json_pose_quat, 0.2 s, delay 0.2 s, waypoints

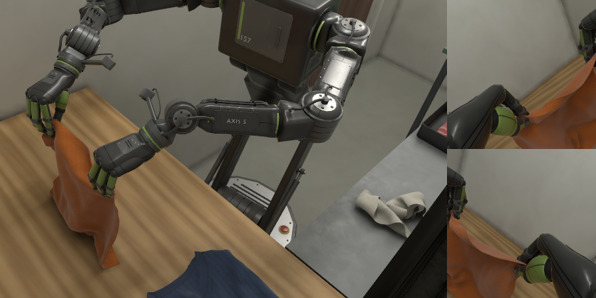R 663 -211 257, 33 18 -93, 94 1 33, 0, tips 16 40 125, 22 50 126, 5 47 125, -12 47 122, -28 49 109. L 701 -8 256, 27 -22 -94, -89 32 -33, 0, tips 15 -39 125, 22 -50 126, 7 -51 127, -13 -47 122, -28 -49 109. Base. Camera 1126 504 964, -65 -36 -67, -57 81 11
{"right": {"position": [0.663, -0.211, 0.257], "rotation": [0.057, 0.679, 0.710, 0.180], "gripper": 0.000, "thumb": [0.016, 0.040, 0.125], "index": [0.022, 0.050, 0.126], "middle": [0.005, 0.047, 0.125], "ring": [-0.012, 0.047, 0.122], "little": [-0.028, 0.049, 0.109]}, "left": {"position": [0.701, -0.008, 0.256], "rotation": [0.051, -0.556, 0.812, -0.171], "gripper": 0.000, "thumb": [0.015, -0.039, 0.125], "index": [0.022, -0.050, 0.126], "middle": [0.007, -0.051, 0.127], "ring": [-0.013, -0.047, 0.122], "little": [-0.028, -0.049, 0.109]}, "base": [0.000, 0.000, 0.000]}

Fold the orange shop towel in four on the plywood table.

{"right": {"position": [0.631, -0.205, 0.227], "rotation": [0.047, 0.681, 0.711, 0.168], "thumb": [0.020, 0.078, 0.105], "index": [0.019, 0.030, 0.116], "middle": [0.005, 0.037, 0.120]}, "left": {"position": [0.667, -0.001, 0.226], "rotation": [0.042, -0.554, 0.817, -0.155], "thumb": [0.020, -0.076, 0.106], "index": [0.019, -0.030, 0.116], "middle": [0.005, -0.039, 0.120]}}
